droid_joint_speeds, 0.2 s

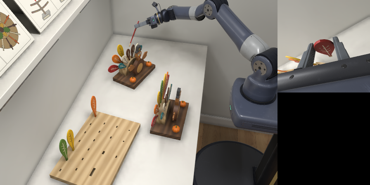R joints 43 76 36 80 55 104, 733 -387 234, 90 26 -35, 9 -90 -44, 43. Torso joints 577. Base. Camera 380 1087 1096, 17 -72 -68, -97 -22 0

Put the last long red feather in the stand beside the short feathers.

[0.22, 0.53, -0.52, 0.02, 0.28, 1.34, 0.71, 0.000, 0.000, 0.000, 0.00]
